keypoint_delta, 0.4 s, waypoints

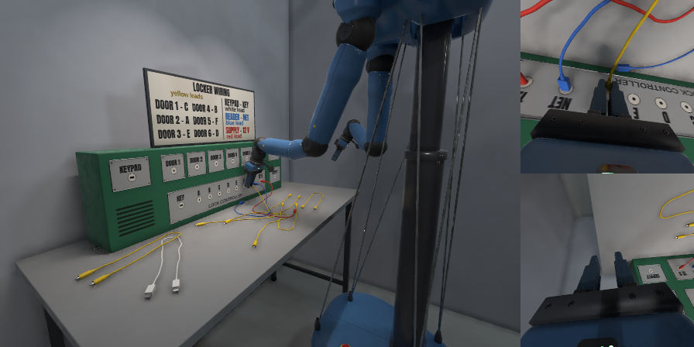R 460 168 1484, -42 88 21, -45 0 -89, 28. L -66 262 1197, -31 92 22, -58 0 -82, 10. Base. Camera 1157, 0 17 99, 100 2 0

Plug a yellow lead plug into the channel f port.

R500500500 L486499510506500509494500493 B499500500
